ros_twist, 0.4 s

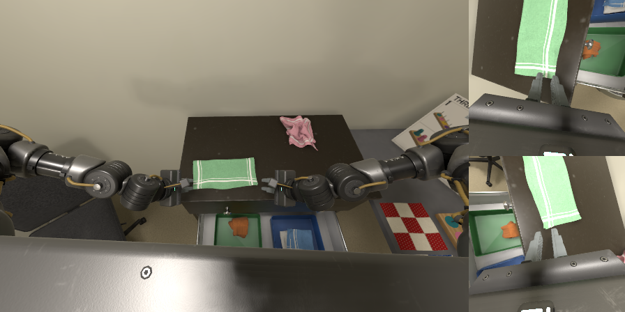R 393 -100 445, 42 51 -75, 87 1 49, 19. L 382 179 444, 47 -36 -81, -87 -3 -49, 18. Base. Camera 120 3 1052, 54 2 -84, 4 -100 0

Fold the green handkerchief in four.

right_twist: {linear: {x: 0.011, y: -0.037, z: 0.025}, angular: {x: 0.06, y: 0.19, z: -0.22}}
right_gripper: {position: 0.019}
left_twist: {linear: {x: 0.013, y: -0.023, z: 0.021}, angular: {x: -0.05, y: 0.14, z: 0.22}}
left_gripper: {position: 0.018}
cmd_vel: {linear: {x: 0.000, y: 0.000}, angular: {z: 0.000}}
